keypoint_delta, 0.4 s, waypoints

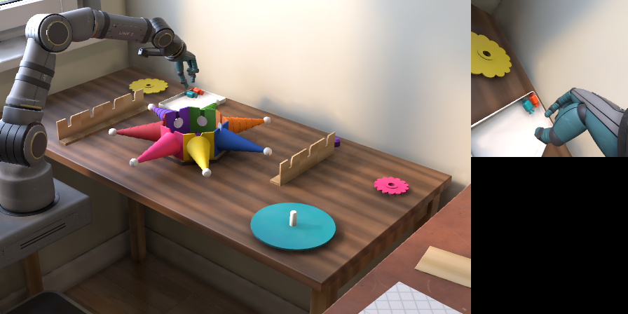R -123 772 1932, 17 98 2, 47 -10 88, 13, tips 13 20 104, 13 56 105, 5 36 62. Base. Camera 844, 0 46 89, 100 -1 0

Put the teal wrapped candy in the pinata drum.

R496507538513500507506495519t500500501i500503500m500501500 B500500500
